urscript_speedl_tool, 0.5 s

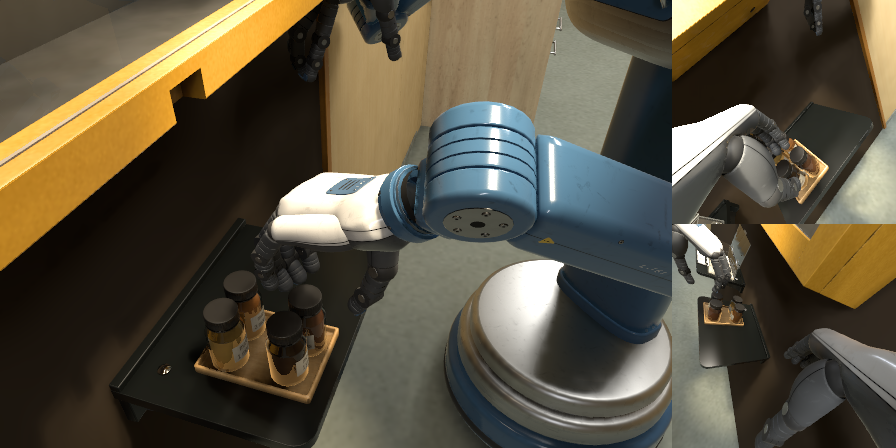R 21 335 869, 0 100 0, -89 0 -45, 136, tips 21 -15 175, 30 148 177, 6 149 178, -18 150 173, -40 147 146. L -13 437 447, -14 99 9, 77 16 -62, 56, tips 21 -28 177, 30 -105 178, 6 -105 178, -18 -105 173, -39 -108 155. Camera 598, -1 62 79, 100 2 0

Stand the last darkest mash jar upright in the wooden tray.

speedl(in_tool([0.001, -0.001, 0.000, 0.00, 0.00, 0.00]), a=5) # right
rq_move(0) # right
set_thumb([0.000, 0.000, 0.000]) # right
set_index([0.000, 0.000, 0.000]) # right
set_middle([0.000, 0.000, 0.000]) # right
set_ring([0.000, 0.000, 0.000]) # right
set_little([0.000, 0.000, 0.000]) # right
speedl(in_tool([-0.020, 0.123, -0.047, 0.00, 0.00, 0.00]), a=5) # left
rq_move(150) # left
set_thumb([0.000, 0.000, 0.000]) # left
set_index([0.000, 0.000, 0.000]) # left
set_middle([0.000, 0.000, 0.000]) # left
set_ring([0.000, 0.000, 0.000]) # left
set_little([0.000, 0.000, 0.000]) # left
